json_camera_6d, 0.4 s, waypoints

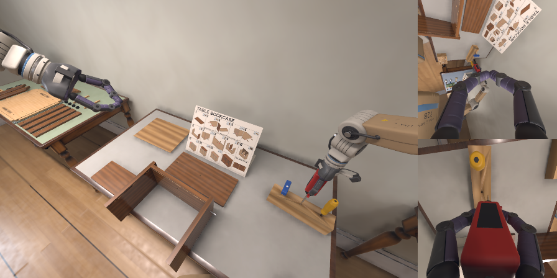R 413 190 648, -3 75 66, -64 49 -59, 34, tips 0 -24 145, 0 27 146. L -259 -100 461, 71 33 62, 4 -90 43, 0, tips 0 11 144, 0 -2 144. Base. Head 0 44. Camera 817, 0 -72 -70
{"right": {"position": [0.413, 0.190, 0.648], "rotation": [0.767, 0.441, -0.466, -0.640, 0.487, -0.594], "gripper": 0.034, "thumb": [0.000, -0.024, 0.145], "index": [0.000, 0.027, 0.146]}, "left": {"position": [-0.259, -0.100, 0.461], "rotation": [-0.700, 0.287, 0.654, 0.038, -0.900, 0.435], "gripper": 0.000, "thumb": [0.000, 0.011, 0.144], "index": [0.000, -0.002, 0.144]}, "base": [0.000, 0.000, 0.000], "head": [-0.001, 0.767]}

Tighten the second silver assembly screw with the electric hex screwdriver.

{"right": {"position": [0.373, 0.176, 0.620], "rotation": [0.624, 0.497, -0.603, -0.757, 0.192, -0.625], "gripper": 0.019, "thumb": [0.000, 0.015, 0.122], "index": [0.000, -0.028, 0.109]}, "left": {"position": [-0.260, -0.100, 0.461], "rotation": [-0.692, 0.286, 0.663, 0.047, -0.898, 0.437], "gripper": 0.000, "thumb": [0.000, 0.009, 0.144], "index": [0.000, 0.003, 0.142]}, "base": [0.000, -0.001, 0.001], "head": [-0.002, 0.767]}
